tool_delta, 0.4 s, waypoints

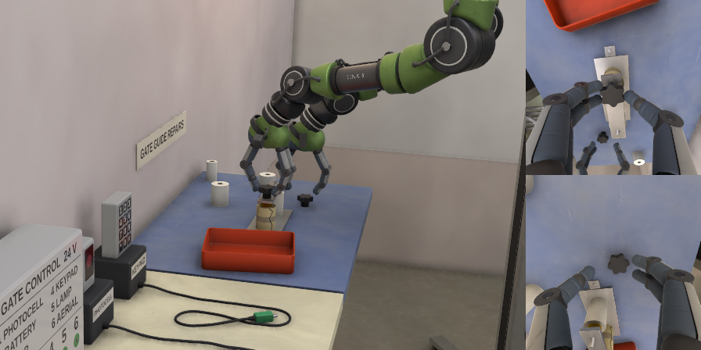R 119 583 1972, 0 100 0, 97 0 -23, 52, tips 0 -35 146, 12 34 147, -12 34 146. L 32 531 1778, 0 100 0, -92 0 39, 29, tips 0 24 146, 12 -23 147, -12 -23 147. Base. Camera 633, 1 27 96, 100 -4 0

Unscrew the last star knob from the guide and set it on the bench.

R519433442500500503496t500502500i500498500m500498500 L500500501500500496481t500471486i500523491m500522491 B500500500
